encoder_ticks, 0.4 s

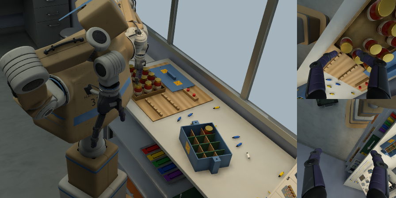R joints 153 31 -104 118 -84 56 83, 265 -221 510, 0 0 -100, 0 100 0, 126, tips 0 -74 146, 0 74 147. L joints 68 140 -133 108 -30 1 -20, -120 576 127, 0 1 -100, -32 95 0, 48, tips 0 33 146, 0 -32 146. Torso joints 650. Base. Camera 741 -852 1222, -39 71 -59, 85 53 7
3784,2401,861,3386,1095,2682,2990,126,0,-74,146,0,74,147,2823,3636,531,3276,1706,2059,1825,48,0,33,146,0,-32,146,650,0,0,2048

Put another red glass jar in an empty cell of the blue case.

3784,2400,861,3385,1095,2683,2991,126,0,-74,146,0,74,147,2889,3606,465,3227,1722,2045,1819,48,0,33,146,0,-32,146,650,0,0,2048
